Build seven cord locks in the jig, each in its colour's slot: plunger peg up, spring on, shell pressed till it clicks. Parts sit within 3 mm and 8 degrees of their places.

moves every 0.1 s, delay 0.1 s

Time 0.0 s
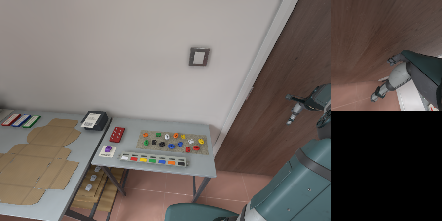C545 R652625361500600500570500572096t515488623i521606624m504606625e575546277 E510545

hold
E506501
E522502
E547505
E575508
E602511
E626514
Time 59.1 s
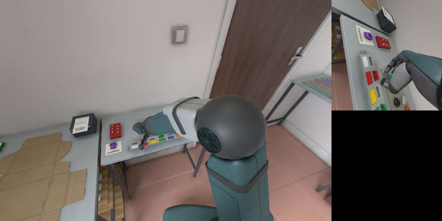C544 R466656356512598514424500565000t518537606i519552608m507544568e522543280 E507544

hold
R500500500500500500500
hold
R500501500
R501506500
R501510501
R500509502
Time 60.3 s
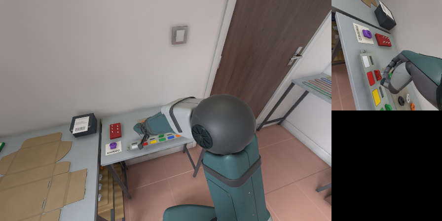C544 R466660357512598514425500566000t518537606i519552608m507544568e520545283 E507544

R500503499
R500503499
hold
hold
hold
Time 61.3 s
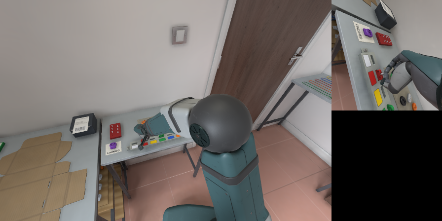C544 R466662357512598513425500566000t518537606i519552608m507544568e520546284 E507544

R502492501t499487500i498519500m500500504
R511490506501502499500t499489501i498515500m500500504
R523490513501504499500t499493501i498509500m500500504
R536492520501507499500t500497500
R545494525501509499500
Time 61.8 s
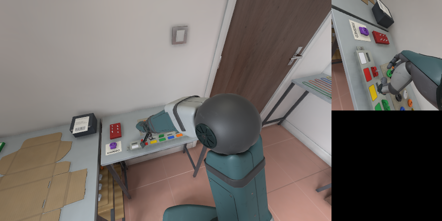C544 R471658360513598514427500568020t517523607i517571608m507544572e523544282 E507544

R551497529501509498500
R553498530502510498500
R554500530502510498500
R555501531502510498500
R555503531501510498500
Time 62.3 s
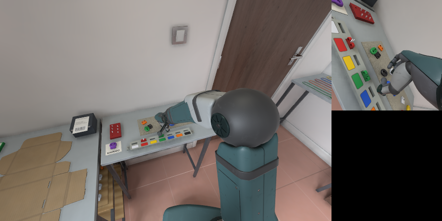C544 R496656374517598514440500580021t517522606i517572608m507544574e530544286 E507544

R555504530501509497500
R555505530501509497500
R555507530502509498500
R554510529502508498500
R551514528501507498500
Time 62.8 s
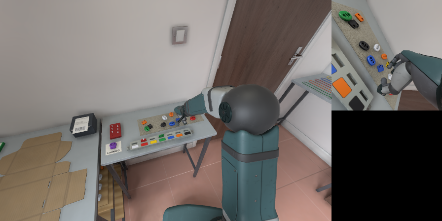C544 R524659390523597512454500589021t517522606i517572608m507544574e538548295 E507544

R541518523501506498500
R529521516501504499500
R516514507501502499500
hold
hold
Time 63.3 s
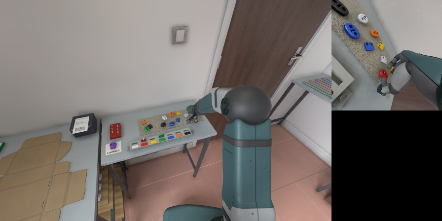C544 R542667399526596510463500593021t517522606i517572608m507544574e543555305 E507544

hold
R503504506500502501500
R506508510499504502500
R505511508
R501511503
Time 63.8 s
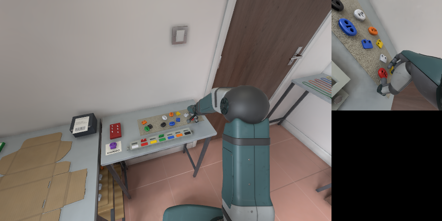C544 R544669402525596509466500594021t517522606i517572608m507544574e544558308 E507544

R500508500
R500503500
hold
hold
Rt500505500i500495500
hold
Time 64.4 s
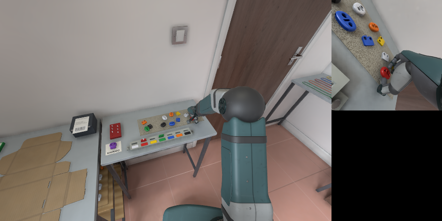C544 R544672402525596509466500594021t517522606i517572608m507544574e544559309 E507544

hold
Ri500495500
Ri500495500
Rt500498500i500499500
Rt500500499i500499499m500500498
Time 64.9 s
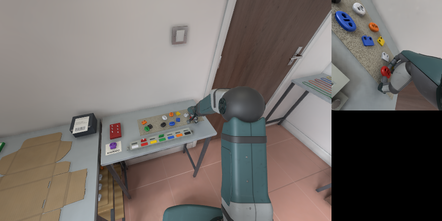C544 R544672402525596509466500594014t517526607i517566608m507544574e544559309 E507544

Rm500500497
R500500500501498499500t500504499i500497499
R500500500506487489500m500500497
R499500499512475478500m500500497
R499500499517471472500m500500497
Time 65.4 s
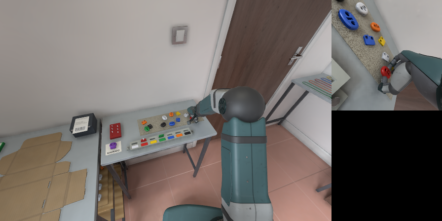C544 R544672403530594514459499591013t517526606i517566608m507544571e544558308 E507544

R499500499519475473500m500500497
R499500499513485483500
R499500499505494493500
R500500500
hold
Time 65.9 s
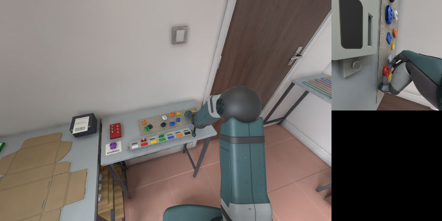C544 R544671404550572549429500571013t517527606i517566608m507544567e542558308 E507544

hold
hold
R500500500500501501500t500501500i500498500
Rt500499500i500499500
Rt500498500i500502500
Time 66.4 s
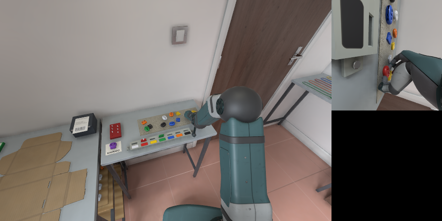C544 R544671404549572548430500571013t517527606i517566608m507544567e542558308 E507544

R500499500t500495500i500504499
R500492500t499491500i499511499m500500502
R501485500499501501500t498491501i499511500m500499505
R501487500491509511500t499494500i499507500m500500506
R501493499483519521500
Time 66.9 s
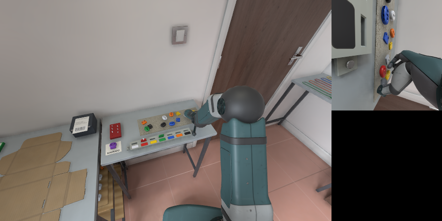C544 R544667403548574546431500573027t516518607i516577608m507543570e543556306 E507544

R501497499482527527500m499500503
R501498498485531528500
R501499498489533527500
R500500498493534527500
R500500498497535526500
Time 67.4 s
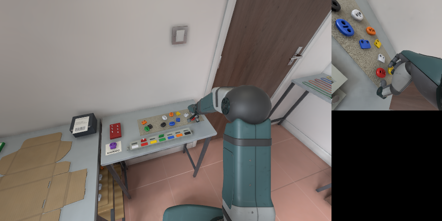C544 R543667401521597507472499596029t516517607i516578608m506543574e544556305 E507544

R501500497500536526500
R501500497503535526500
R501501497507534527500
R500501497511532527500
R500501496515530527500
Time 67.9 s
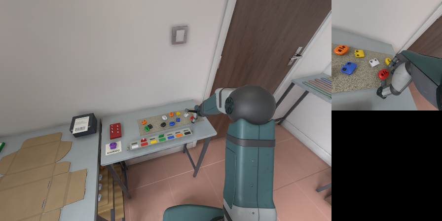C544 R542667400476597510535499594029t516517607i516578608m506543574e546555304 E507544

R500502496519527527500
R500503496520522526500
R500502498514513517500
R500501499
hold
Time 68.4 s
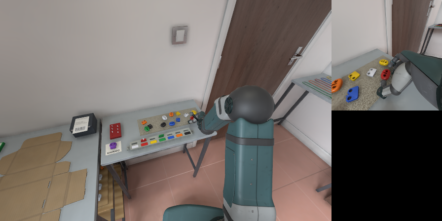C544 R541667400450570552572500570029t516517607i516578608m506543574e546557307 E507544

hold
R502504507500500500500
R503508512
R502511509
R501511503
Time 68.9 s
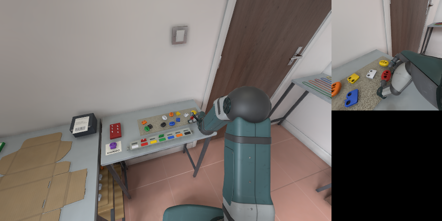C544 R541669403450569552572500569029t516517607i516578608m506543574e547560309 E507544

R501507499
R501503500
hold
R500500500
Rt501505500i501495500
hold
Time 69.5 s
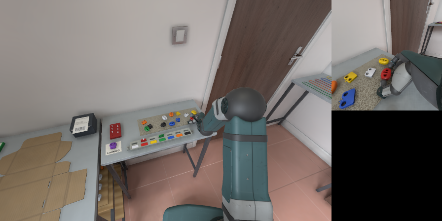C544 R541672403450569552572500569028t516517607i516577607m506543574e547561311 E507544

hold
Rt500503500i500495500
Rt500499500i499500500
Rt500499499i500498499m500500499
R500499500t500500499m501500497
R500492500t500502499i501497499
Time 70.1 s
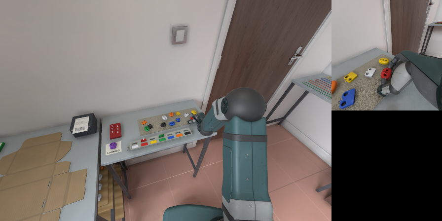C544 R541672403450569552572500569023t517520607i517572608m506543574e547561311 E507544

R499486500498498498500i500498500m500500497
R496487498490490488500t500503500i500497500m500500497
R492492497481479477500m500500497
R490495497480471471500m500500497
R490496497483467470500
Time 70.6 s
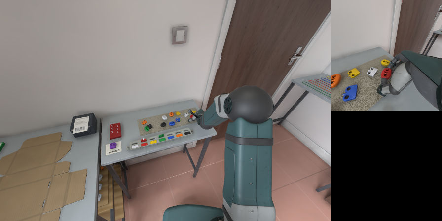C544 R539667401460587529556499583021t516521606i517571608m506543568e545555305 E507544

R491498497488464471500m500501498
R491498497492462471500
R491499497497461471500
R491500497501461472500
R491500497506461472500
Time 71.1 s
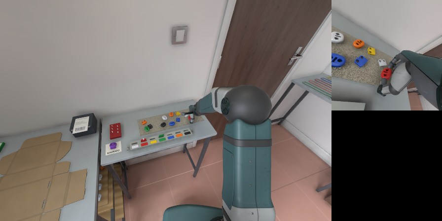C544 R537667399505600502491498600021t516521607i517571608m506544566e542555304 E507544

R490501496510462471500
R490501495514464471500
R489503495518467472500
R491507496517476478500
R494510496513485486500
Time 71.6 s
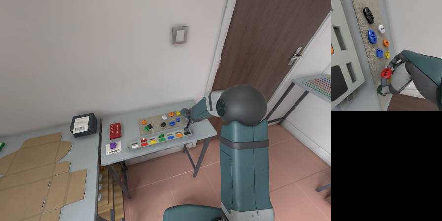C544 R534667398540584536435499576021t516521607i517571608m506544566e539554303 E507544

R497507498507493493500
hold
hold
R501500500500500500500
Rt500501500i500499500
Rt500499500i500501500
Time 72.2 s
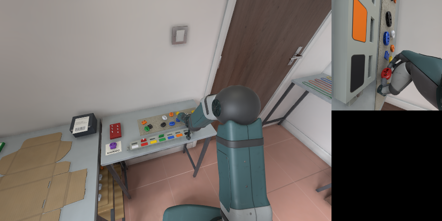C544 R532669398545573551425499566021t517521607i517571608m506544566e538555305 E507544

R500500500t499497500i500503500
Rt499495500i500505499
Rt498494500i499506499m500499504
Rt500497500i499504500m500499505
Rm500500506
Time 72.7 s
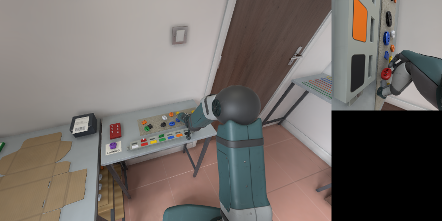C544 R532669398545573551425499566030t515516607i516578607m506543569e538555305 E507544

R500500500498502502500m500500504
R501496501490510511500m500500503
R501493502482521521500
R501493502480528526500m500500501
R501496502483532527500
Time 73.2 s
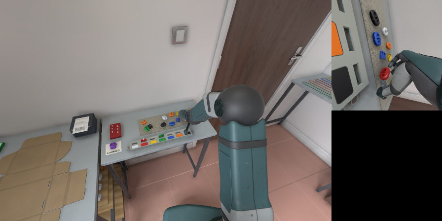C544 R532668397536589529440498580030t516516607i516578608m506543574e539554303 E507544

R501497502487534527500
R502498501491535527500
R502499501495536527500
R502499500499534525500
R501500500500522516500
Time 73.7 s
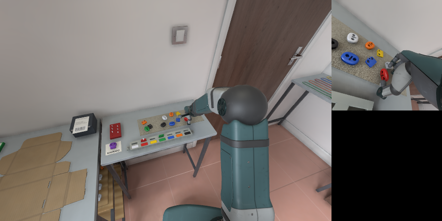C544 R531668397495600501500499600030t516516607i516578608m506543574e541555304 E507544

hold
hold
hold
R501500499503512509500t501505500i501494500
R502501498505524519500t502512499i502488500
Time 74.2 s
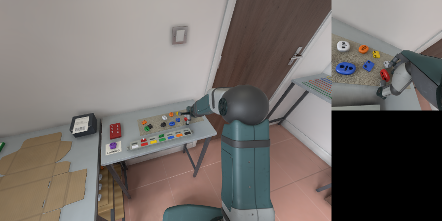C544 R531667397485599503515500599030t516516607i516578608m506543574e541554304 E507544

R502501498508528523500i501488500
R502502498511526524500t501509500i500495500
R502504498514524524500t500500501
R502505497515520523500t499495500i500498499m500500499
R501503498510512515500t499498500i500498500m500500501
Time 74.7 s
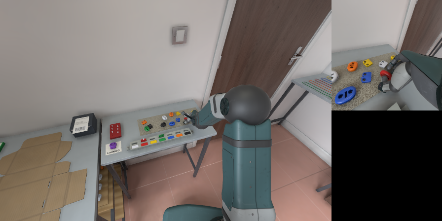C544 R531668397453581535558499581013t517527607i517568608m506543574e542554304 E507544

R501501500504505506500t500503499
R500500500501501501500t501504500m500500501
R500500500t500501499i500498499
Rt501503500i501495500
Rt500503500
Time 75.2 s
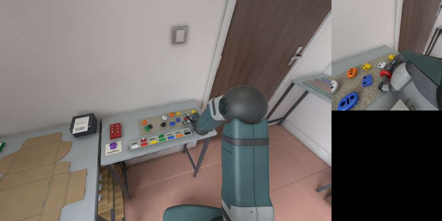C544 R531668397449574543564500577011t517527606i518565607m506543574e543556306 E507544

Rt500504500i500496500
Rt500503500i500495500
Rt500503500i500495500
Rt500503500i500495500
Rt500503500i500495500
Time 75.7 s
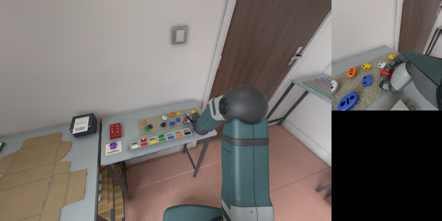C544 R531668397449574543564500577003t517532607i518558608m506543574e543556306 E507544

Rt500500499i500499499m500500499
R500500500499499498500m500500497
R500501501492491489500i500499498
R500500501486482479500t501502499i501497499m500500497
R499499501485476475500m500500498
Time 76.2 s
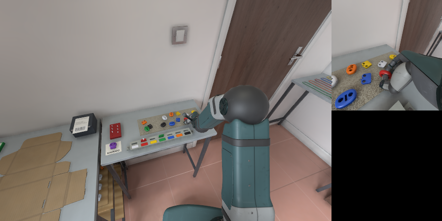C544 R531669397457585529554499584002t518533606i519557607m507543572e542555304 E507544

R499499501487473475500i500498500m500500498
R499500501490471475500
R499500501494469475500
R499500501497468475500
R499500500499470478500
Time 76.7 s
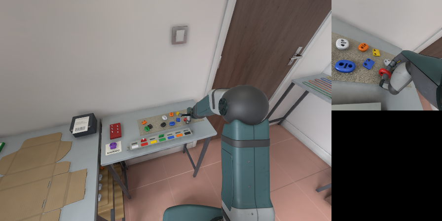C544 R532669396494600501502499600001t518533606i518557608m507543570e541555305 E507544

R500499500500480486500
hold
hold
R499500500500500500500
Rt499502500i501496498
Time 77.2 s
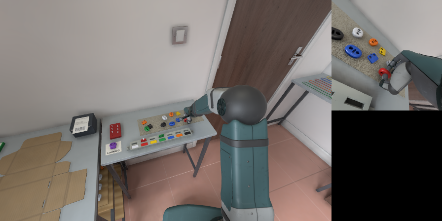C544 R533669396507600501485500599001t518533606i518557608m507543570e541555305 E507544

R500500500t499504499i501494497m500501498
Rm500500497
R500495500t500505498i501494497m500500497
R499490499m500500497
R493481495500500501500m500500497
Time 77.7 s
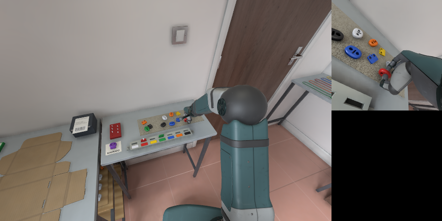C544 R532668396507600501485500599001t517534606i518556608m507544567e541555304 E507544

R483476489500500502500
R469476481501499504500m500501498
R457480473500498506500
R449485469500498507500
R446489467500498507500
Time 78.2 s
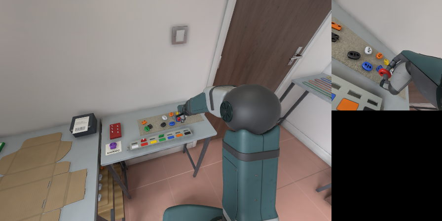C544 R518657387500600502483498599002t517534606i518557608m507545563e538547294 E507544

R444493466500497508500
R444496466500496508500
R444498466499496508500
R443500465499495508500
R445502466499495508500
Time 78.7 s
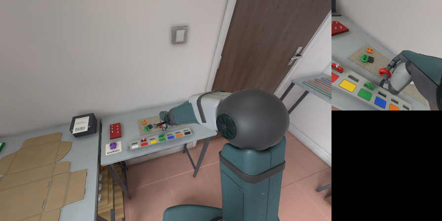C544 R489654369487599501477496597002t517534606i518557608m507545563e531543283 E507544

R449505469499495507500
R461508476499496506500
R473509484500498504500
R485507492500499503500
R494505496
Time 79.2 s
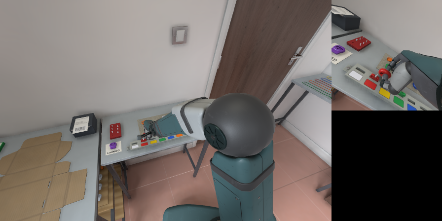C544 R469657357477597500471494596002t517534606i518557608m507545563e524543281 E507544

hold
hold
hold
R496501499499500501500
R493503498
R495506499499500501500
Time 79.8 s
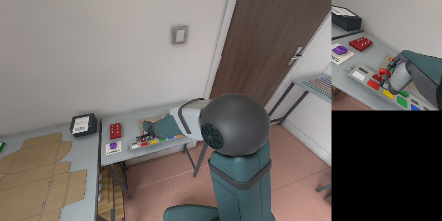C544 R467658356476597499472494596002t517534606i518557608m507545563e523544282 E507544

R499507500
R500508500
R499508499
R499508499
R499508499
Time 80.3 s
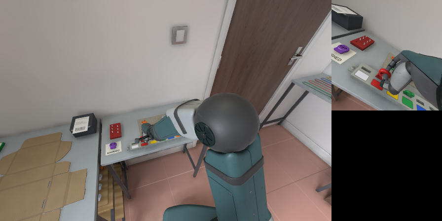C544 R466662356475597498472494596002t517534606i518557608m507545563e522545284 E507544

R499507500
R499506500
R500506500
R500506500
hold
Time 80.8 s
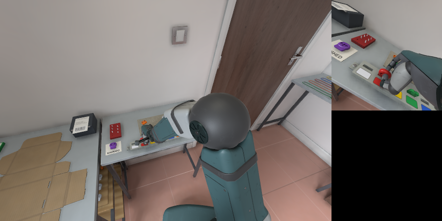C544 R466665356475597498472494596002t517534606i518557608m507545563e520547286 E507544

hold
R500500500
hold
hold
hold
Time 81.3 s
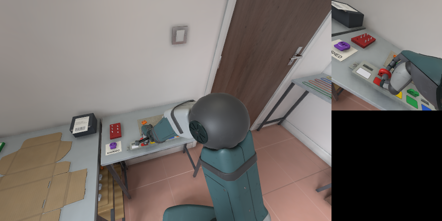C544 R466665356475597498472494596002t517534606i518557608m507545563e520547286 E507544

R500502500t500504499m500500499
R500504500t500502500i500497499
Rt500499500i500501500m500500501
R500502500t500497500i500503500m500500501
R500493500t500495500i499505500
